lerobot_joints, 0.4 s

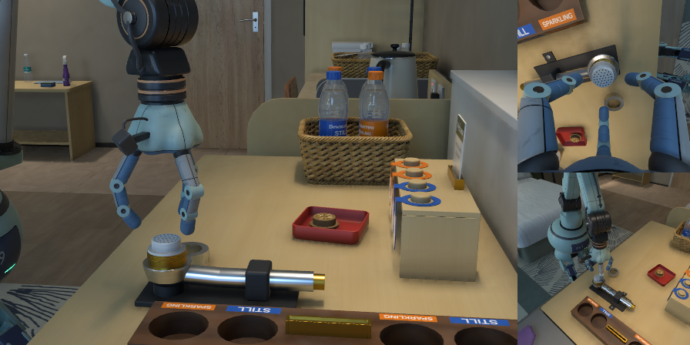R joints 16 21 99 4 50 -166, 462 -136 908, 1 0 -100, -85 53 -1, 69, tips 0 -43 146, 38 21 146, -36 21 147. Torso joints 201. Base. Camera 857 -861 1179, -34 91 -25, 94 35 -1
{"j1.pos": 16.1, "j2.pos": 20.6, "j3.pos": 98.6, "j4.pos": 3.6, "j5.pos": 50.3, "j6.pos": -166.4, "grip.pos": 49, "thumb_x.pos": 0.0, "thumb_y.pos": -43.0, "thumb_z.pos": 146.3, "index_x.pos": 37.8, "index_y.pos": 21.4, "index_z.pos": 146.2, "middle_x.pos": -35.8, "middle_y.pos": 21.0, "middle_z.pos": 146.7, "t1.pos": 201.0, "forward.pos": 0.0, "left.pos": 0.0, "turn_left.pos": 0.0}

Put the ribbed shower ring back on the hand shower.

{"j1.pos": 5.6, "j2.pos": 17.0, "j3.pos": 107.2, "j4.pos": 1.3, "j5.pos": 45.1, "j6.pos": -154.8, "grip.pos": 56, "thumb_x.pos": 0.0, "thumb_y.pos": -48.3, "thumb_z.pos": 146.1, "index_x.pos": 41.7, "index_y.pos": 24.0, "index_z.pos": 146.1, "middle_x.pos": -41.8, "middle_y.pos": 24.5, "middle_z.pos": 146.3, "t1.pos": 201.0, "forward.pos": -0.2, "left.pos": 0.0, "turn_left.pos": 0.0}
